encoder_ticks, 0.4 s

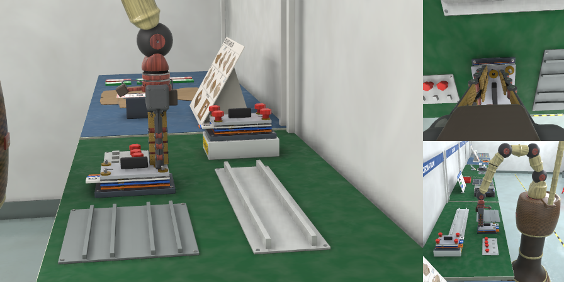R joints -6 24 56 79 0 21 7, 539 58 870, 0 0 -100, -1 -100 0, 30. Torso joints 386. Base. Camera 469 -1563 1277, 12 97 -22, 99 -12 -2
1975,2322,2682,2946,2050,2289,2124,30,386,0,0,2048

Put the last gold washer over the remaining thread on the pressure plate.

1976,2321,2684,2948,2049,2287,2125,14,386,0,0,2048
